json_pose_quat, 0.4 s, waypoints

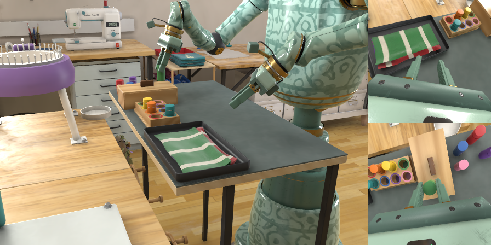R 491 -233 132, 37 0 -93, 0 -100 0, 29. L 407 192 123, 58 -40 -71, -57 -82 -1, 39. Base. Camera 884 1049 427, -33 -87 -35, -94 35 1
{"right": {"position": [0.491, -0.233, 0.132], "rotation": [0.000, -0.982, 0.001, -0.190], "gripper": 0.029}, "left": {"position": [0.407, 0.192, 0.123], "rotation": [0.110, 0.882, -0.276, 0.366], "gripper": 0.039}, "base": [0.000, 0.000, 0.000]}

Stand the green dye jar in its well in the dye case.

{"right": {"position": [0.579, -0.143, 0.115], "rotation": [0.001, -0.981, -0.002, -0.192], "gripper": 0.025}}
